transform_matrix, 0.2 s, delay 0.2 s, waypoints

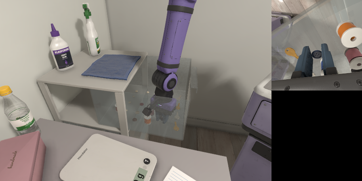R 599 349 35, -3 3 -100, 96 29 -2, 21. Camera 258 738 525, 67 -50 -56, -62 -78 -5
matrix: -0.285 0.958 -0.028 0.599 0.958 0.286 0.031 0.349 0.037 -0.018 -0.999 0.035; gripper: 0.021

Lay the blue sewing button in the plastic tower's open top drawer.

matrix: -0.275 0.961 -0.028 0.599 0.961 0.276 0.029 0.349 0.036 -0.019 -0.999 0.028; gripper: 0.014
